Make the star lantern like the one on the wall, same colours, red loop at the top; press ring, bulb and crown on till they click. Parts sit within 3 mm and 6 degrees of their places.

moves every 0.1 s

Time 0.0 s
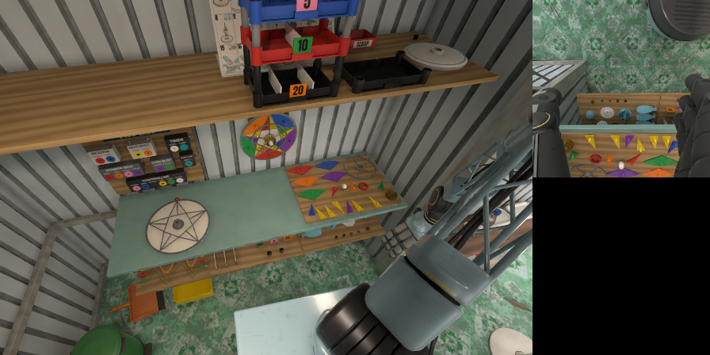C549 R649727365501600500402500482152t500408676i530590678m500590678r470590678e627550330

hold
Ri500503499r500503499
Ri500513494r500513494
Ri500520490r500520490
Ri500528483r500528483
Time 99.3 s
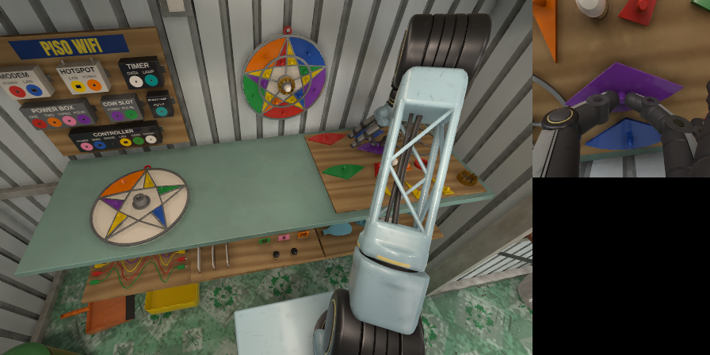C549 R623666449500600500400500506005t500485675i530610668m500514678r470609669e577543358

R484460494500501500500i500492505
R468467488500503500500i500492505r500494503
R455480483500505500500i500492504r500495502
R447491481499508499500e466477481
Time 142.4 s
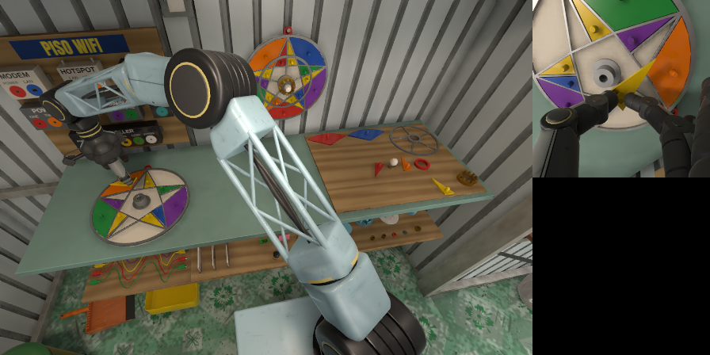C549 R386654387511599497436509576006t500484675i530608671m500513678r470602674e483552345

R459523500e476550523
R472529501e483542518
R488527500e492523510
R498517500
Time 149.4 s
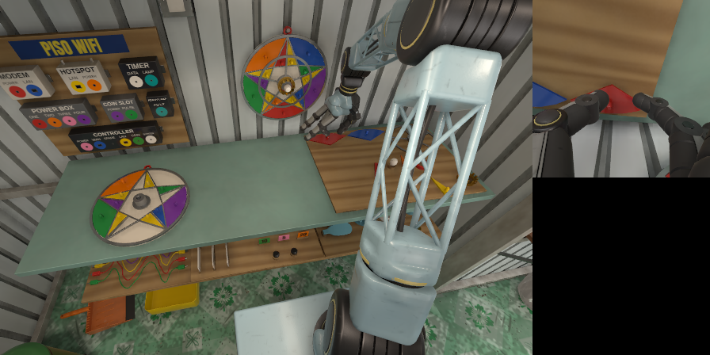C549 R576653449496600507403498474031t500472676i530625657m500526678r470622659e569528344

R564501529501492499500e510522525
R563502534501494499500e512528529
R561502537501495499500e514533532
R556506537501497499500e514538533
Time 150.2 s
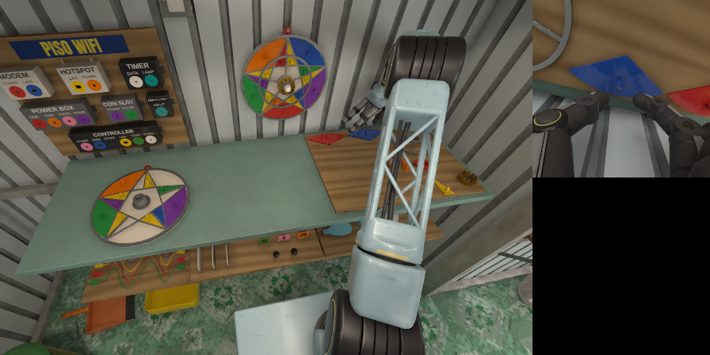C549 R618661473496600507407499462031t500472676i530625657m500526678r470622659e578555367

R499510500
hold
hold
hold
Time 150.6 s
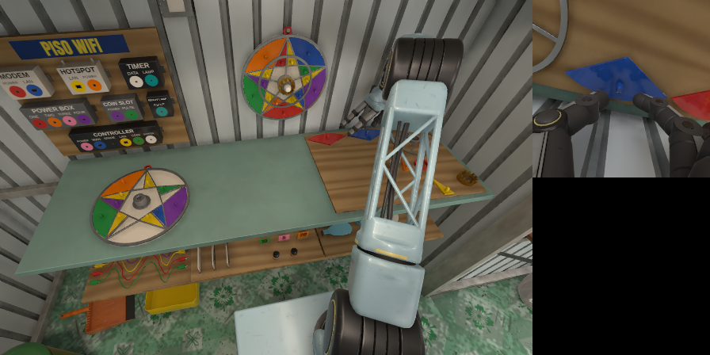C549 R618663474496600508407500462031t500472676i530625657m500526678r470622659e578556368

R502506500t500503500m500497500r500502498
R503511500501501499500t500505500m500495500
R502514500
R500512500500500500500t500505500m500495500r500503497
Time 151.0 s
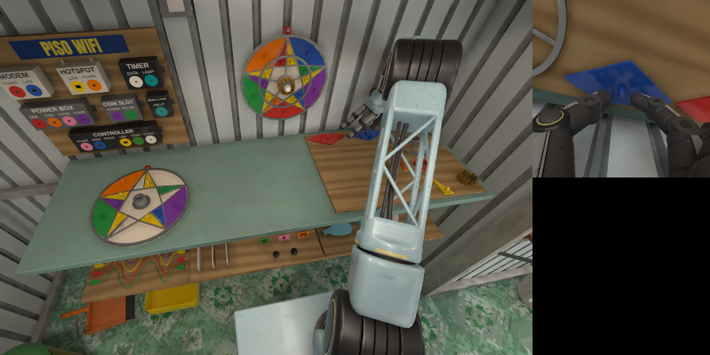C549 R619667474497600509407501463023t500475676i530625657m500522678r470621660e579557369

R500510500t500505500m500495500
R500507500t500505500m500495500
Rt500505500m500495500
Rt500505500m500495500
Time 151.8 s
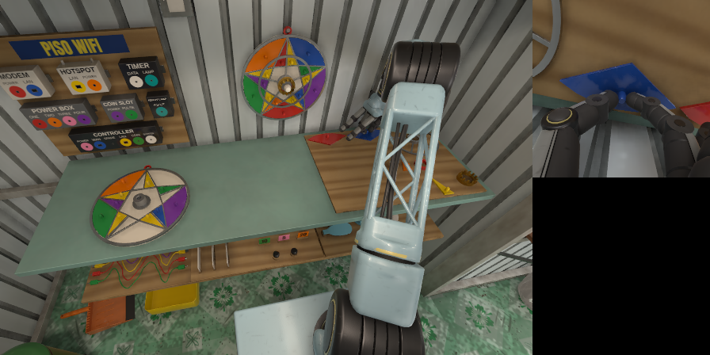C549 R619670474497600508407500463008t500484676i530625657m500516678r470621661e579558369

Rt500511495i500493506m500477490r500497502
Rt500513494i500493506m500476489r500494505
Rt500513494i500505495r500503497
Rr500504497
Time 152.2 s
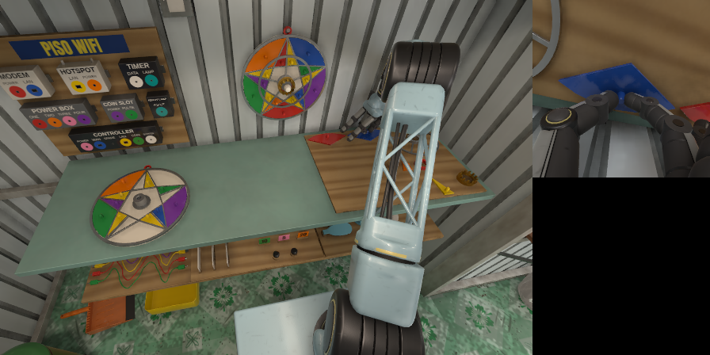C549 R619670474497600508407500463005t500484675i530621660m500513678r470615665e579558369

Rr500503497
Ri500502499r500503497
Ri500499501r500503497
Ri500500501r500508493
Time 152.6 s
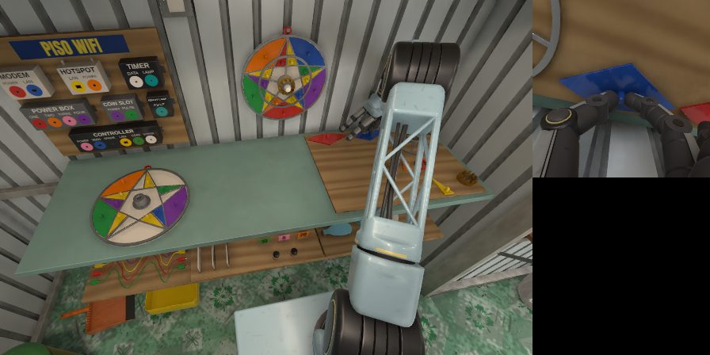C549 R619670474497600508407500463005t500485675i530625657m500513678r470619662e579558369

Ri500501499r500507494
hold
hold
hold
R500491500
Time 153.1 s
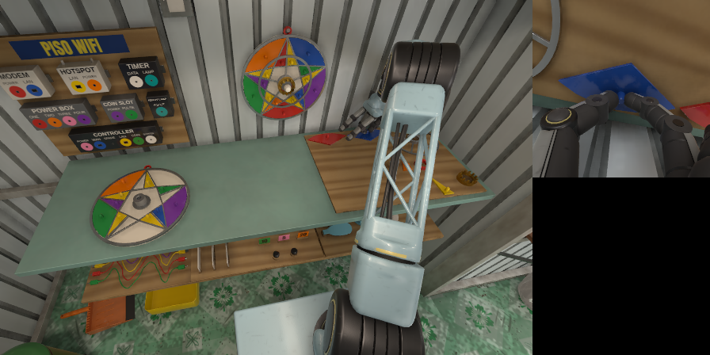C549 R619670474497600508407500463005t500485675i530626655m500513678r470625657e579558369

R499480499
R494466496
R486460491
R473466481500501500500
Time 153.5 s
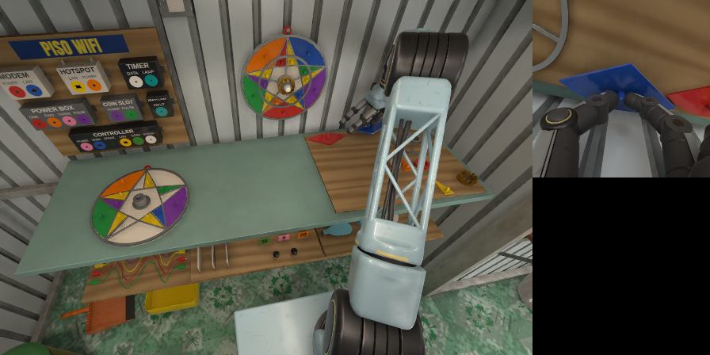C549 R616658472497600509407500463005t500484675i530626655m500513678r470625657e577551365

R461480471500502500500
R453491468500502500500e469464474
R451496469499503500500
R450499472499504500500
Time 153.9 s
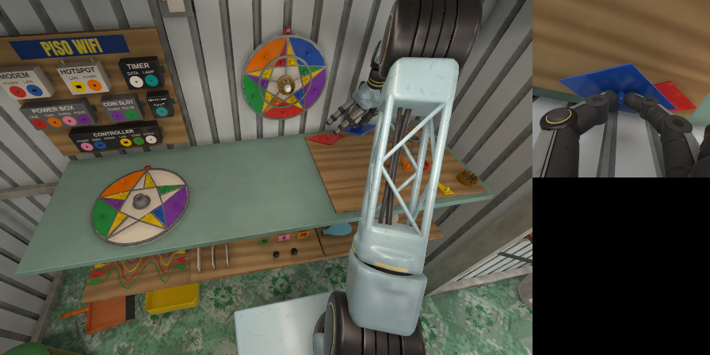C549 R598652459498600510406501466005t500484675i530626655m500513678r470625657e565536353

R449500474499504500500
R447499478500504499500
R445499481500505499500
R444500484500506500500
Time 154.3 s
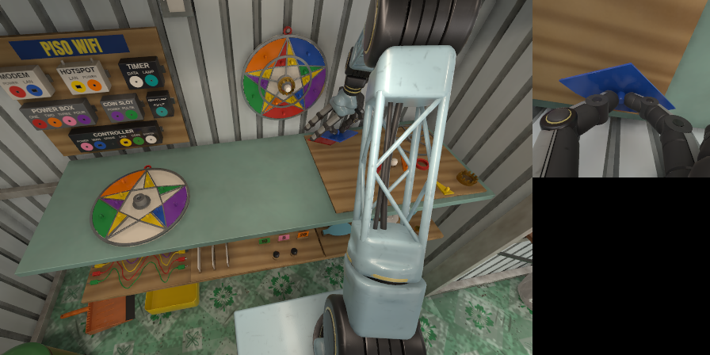C549 R575653449499599510404502473005t500484675i530626655m500513678r470625657e553527344

R445500485500506500500
R445500486500505500500e472492487
R444499486500505500500e471493487
R443500486500505500500e473494488
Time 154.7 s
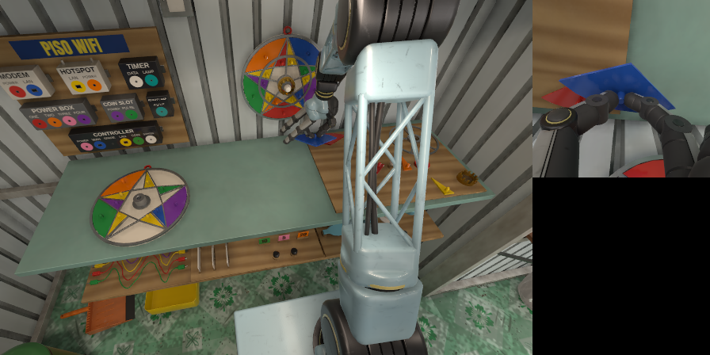C549 R551652443500599511402503481005t500484675i530626655m500513678r470625657e541523338

R445499486500505500500e475494488
R445499486500505500500
R444500486500505500500
R444500486500505500500
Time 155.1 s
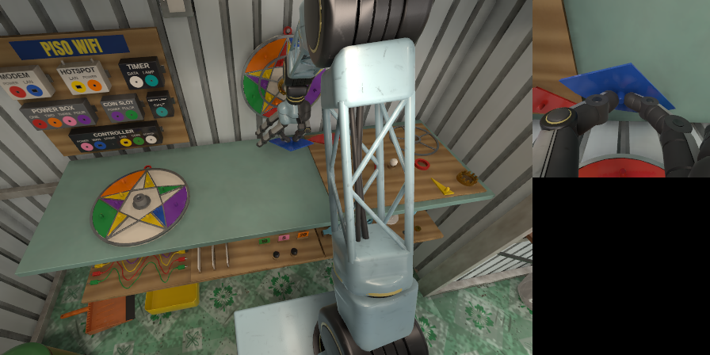C549 R527653437502599511401503489005t500484675i530626655m500513678r470625657e530521333

R444499486500505500500
R444500486500505500500
R445500486501505500500
R445500486501505501500e473502489
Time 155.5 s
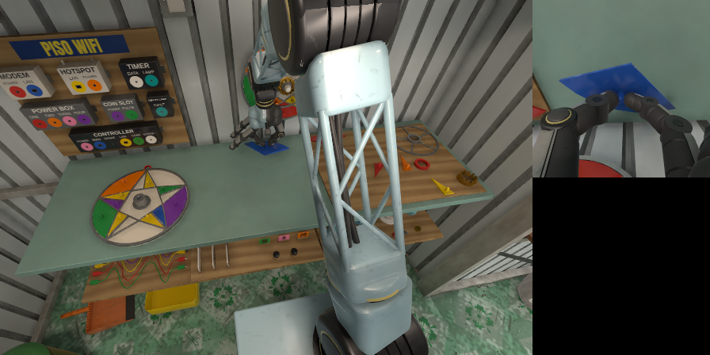C549 R503653431503599512400503497005t500484675i530626655m500513678r470625657e520520329

R444499486501505501500e472503490
R444500486500505500500e474504491
R445500486501505500500e480504495
R444500486501505500500e489504500
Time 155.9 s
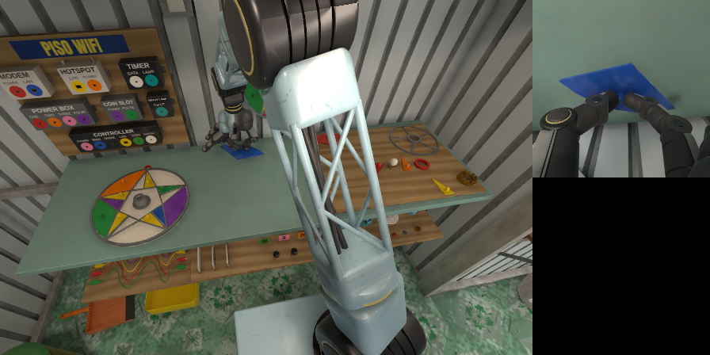C549 R478653426504599513400503505005t500484675i530626655m500513678r470625657e509522325

R444499486501505500500e491505503
R445499486501505500500e491507505
R444500485501505500500e491509508
R445500486501505501500e489510509
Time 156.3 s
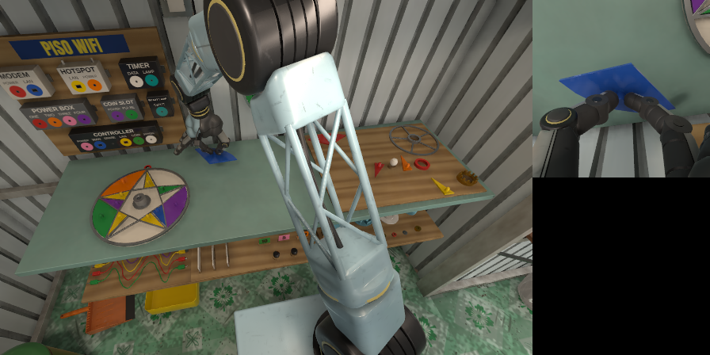C549 R454652419506599514401504513005t500484675i530626655m500513678r470625657e505525327

R444500487501505501500e487512511
R444499486500504501500e486514512
R445500486500503501500e486516514
R445502486e484518515
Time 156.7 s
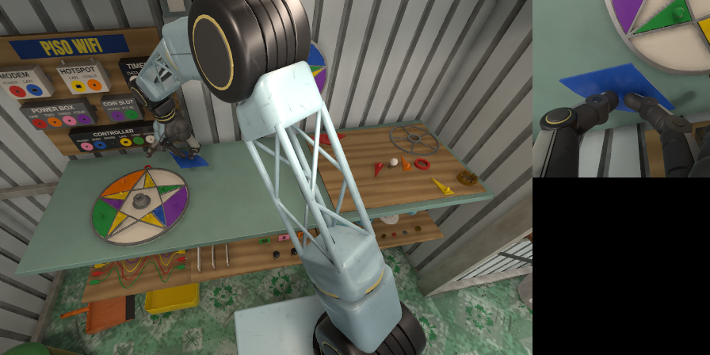C549 R430652413506599514402504520005t500484675i530626655m500513678r470625657e499531332

R446506487501501500500e481521516
R453516488e481524517
R463525491e485525519
R480527495500500501500e490519516
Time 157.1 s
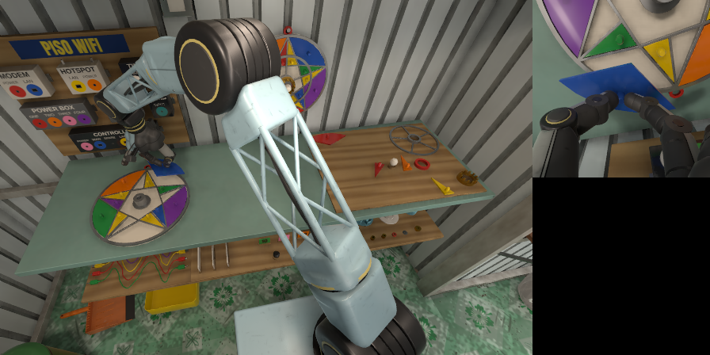C549 R410659409507599515402504521005t500484675i530626655m500513678r470625656e491541339

R494523498
R500513500
R501504500500500501500
hold
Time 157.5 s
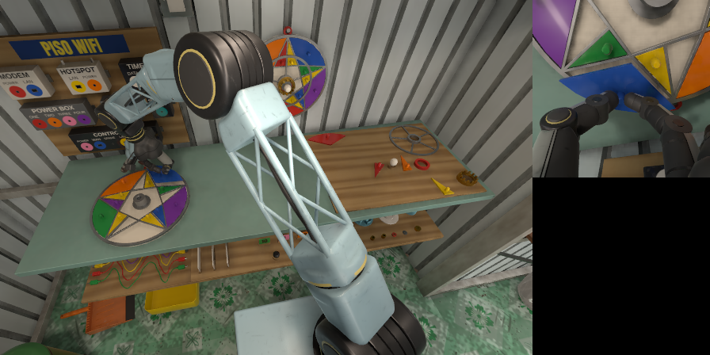C549 R408666408507599514402504521005t500484675i530626655m500513678r470625656e489544342

R501499500
hold
hold
R501504500501500500500
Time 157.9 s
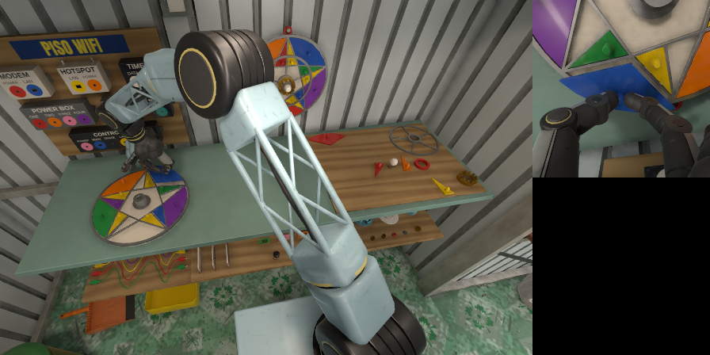C549 R408665408506599514402503521005t500484675i530626655m500513678r470625656e489544342

R501508501502500501500
R501509500
R501506500501500500500
R500504500
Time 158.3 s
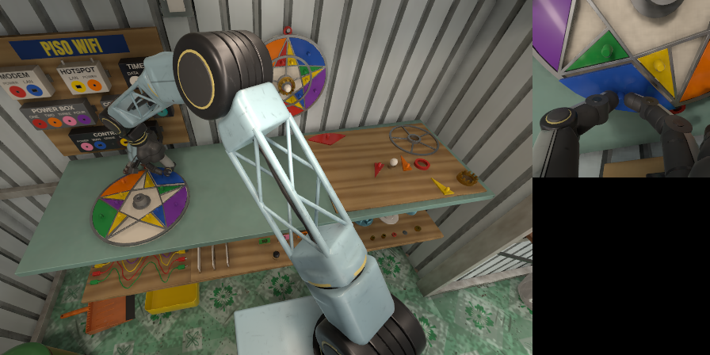C549 R408669408506598516402502521005t500484675i530626655m500513678r470625656e489544342

R500503500
R500502499
R499501498
R500501499498500501500
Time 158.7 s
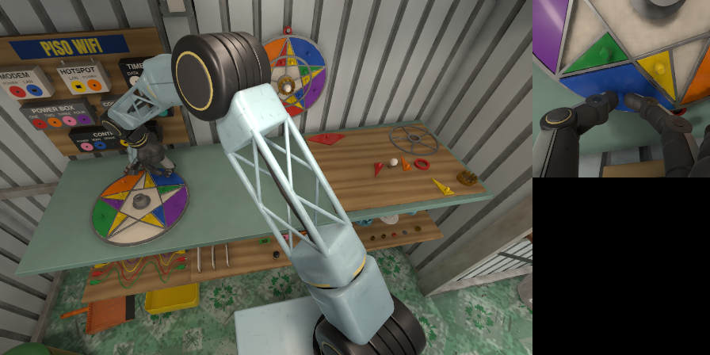C549 R408670408506598517402502521005t500484675i530626655m500513678r470625656e488545342

R501502501495500502500
R501503503494500503500
R501502503495500503500
hold
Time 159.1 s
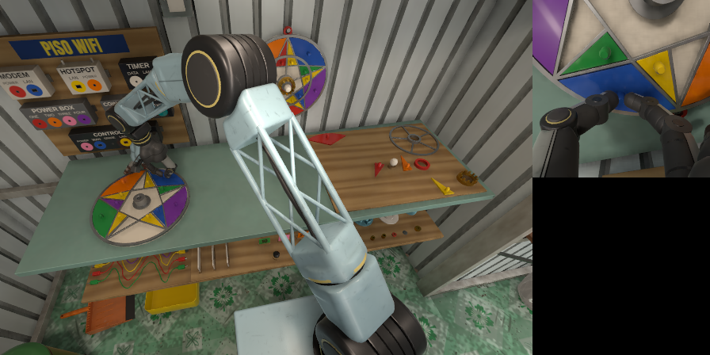C549 R408671409502600509402500521005t500484675i530626655m500513678r470625656e491547346

R501500500
hold
hold
hold
R500500500
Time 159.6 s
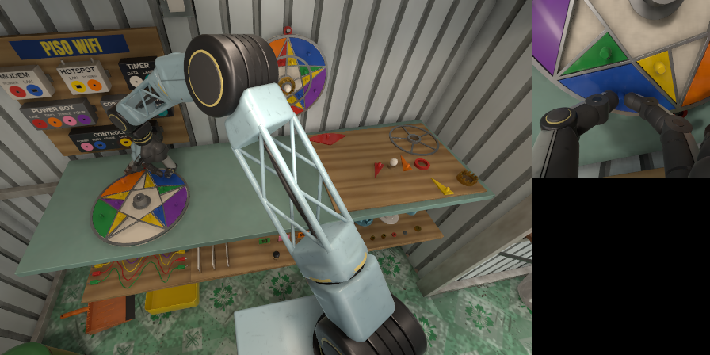C549 R408671409502600509402500521005t500484675i530626655m500513678r470625656e491547346

Rt500507497m500488495
R500501500t500499500m500499500
Rm500501500
hold
R501500500t500499500m500501500
R500499500
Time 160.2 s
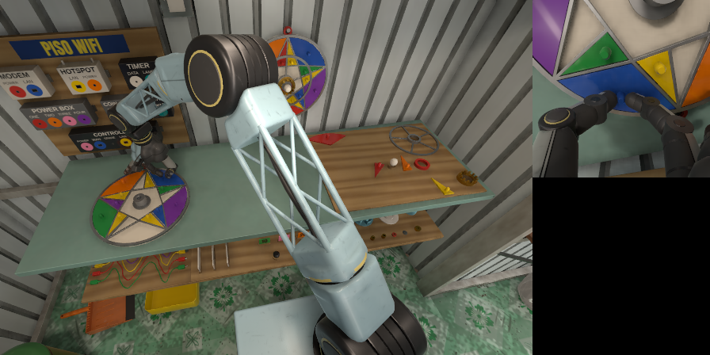C549 R408671409502600509402500521009t500483675i530626655m500515678r470625656e491547346

R500498500t500495500m500505500
R500497500t500490500i500499501m500510500
R501492500t500490500m500510500
R500484500t500493500
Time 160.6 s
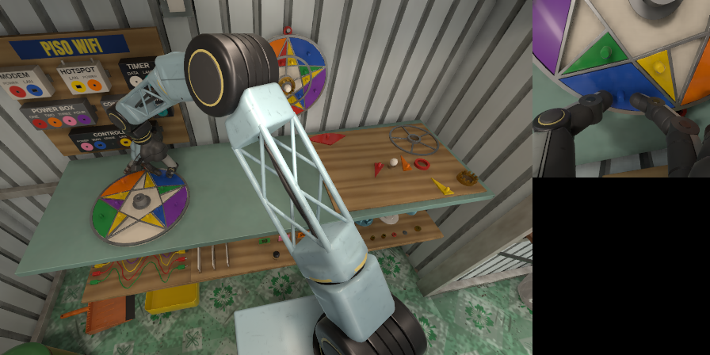C549 R408670409502600509402500521025t500475675i530626656m500523678r470625656e492546346

R505472500i500499501
R514461499m500501500
R531462498499502500500
R551474496499503500500
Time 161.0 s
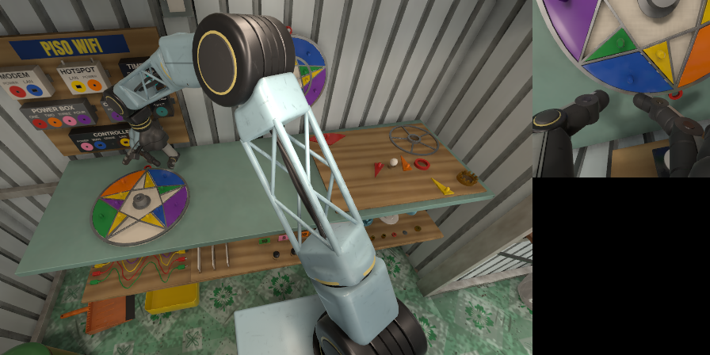C549 R415656408502600509402500522031t500472675i530625656m500526678r470625656e499538341

R566487496499504500500
R572495495499505500500
R572499495499507500500
R572500496499509500500
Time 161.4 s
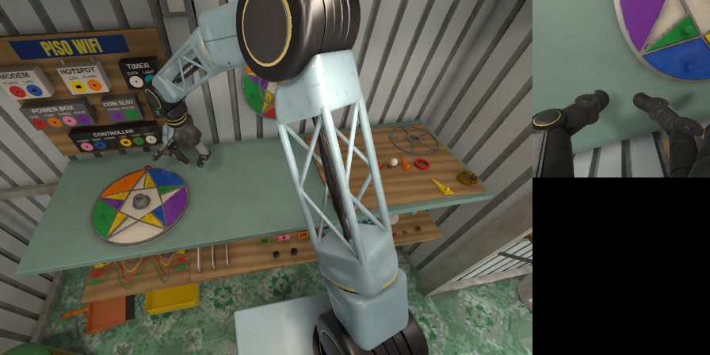C549 R444653406502600508404499529031t500472675i530625657m500526678r470625656e516524333

R572500496499510500500
R572500496499511500500
R572500495499512500500
R571499495499511500500
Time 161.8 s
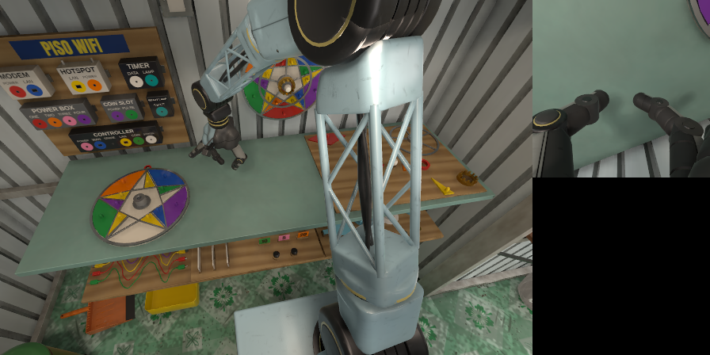C549 R475653404502600508410498545031t500472675i530625657m500526678r470625656e530516324

R571500496498511501500
R572500496498511501500
R572500496499511500500
R571499495499511500500
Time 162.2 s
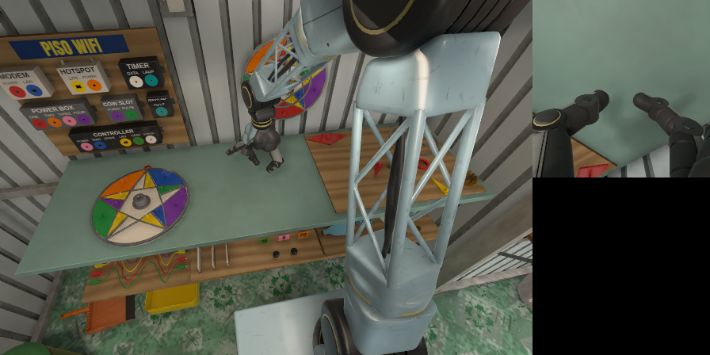C549 R506653402501600506419497558031t500472675i530625657m500526678r470625656e542511316

R571500496499512500500
R571500496499511500500
R570500496499511500500
R571500495499511499500
